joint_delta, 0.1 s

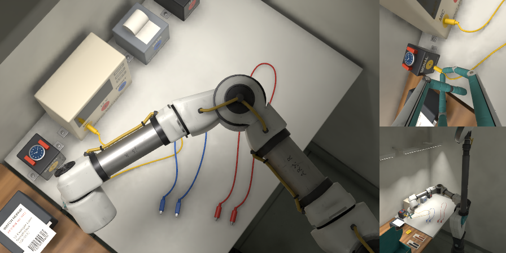R joints 100 23 -100 88 -116 77 82, 689 -31 891, 51 -11 -85, -83 18 -52, 33, tips 0 54 154, 7 1 198, -7 3 198. Torso joints 303. Base. Camera 289 23 2263, 16 -23 -96, -82 -57 0

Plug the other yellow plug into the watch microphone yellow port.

R499497500491494497501502t500499500i485501495m515497494 B500500500
